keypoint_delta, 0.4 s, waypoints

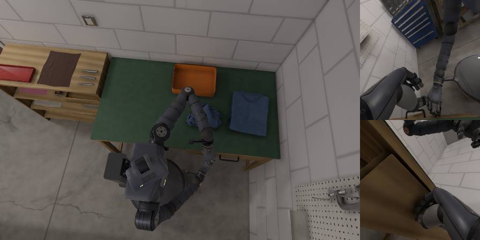R 227 1665 352, 42 50 76, 24 -87 43, 4, tips 15 36 124, 20 51 122, 4 58 125, -13 59 122, -27 61 109. L 167 1409 290, -1 100 9, -19 -9 98, 22, tips 15 -28 124, 21 -66 125, 5 -65 125, -13 -66 122, -27 -68 109. Base. Camera 2361, 0 93 36, 100 0 0

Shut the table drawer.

R500500500498509495503492504t500500500i502520505m500501500r500501500 L501500503499500503500501494t500501500i500500500m500500500r500500500l500500500 B500500501
